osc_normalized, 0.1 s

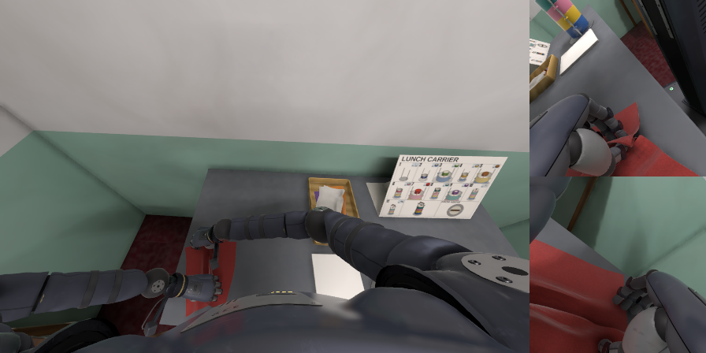R 345 200 16, 0 3 -100, 22 98 3, 50, tips 15 14 124, 21 79 126, 4 79 125, -12 80 122, -27 82 109. L 174 180 17, -1 -6 -100, 22 97 -6, 1, tips 16 -43 121, 21 -56 124, 4 -60 124, -13 -57 122, -28 -59 109. Base. Head -9 54. Camera 121 -11 785, 58 -9 -81, -15 -99 0

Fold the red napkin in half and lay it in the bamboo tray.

[0.000, 0.000, 0.000, 0.000, 0.000, 0.000, -0.06, 0.000, 0.000, 0.000, 0.000, 0.000, 0.000, 0.000, 0.000, 0.000, 0.000, 0.000, 0.000, 0.000, 0.000, 0.000, 0.000, 0.000, 0.000, 0.000, 0.000, 0.000, 0.79, 0.000, 0.030, -0.001, 0.001, -0.032, 0.000, 0.000, 0.000, 0.000, 0.000, 0.000, 0.000, 0.000, 0.000, 0.000, 0.000, 0.000, 0.000, 0.000, 0.000]
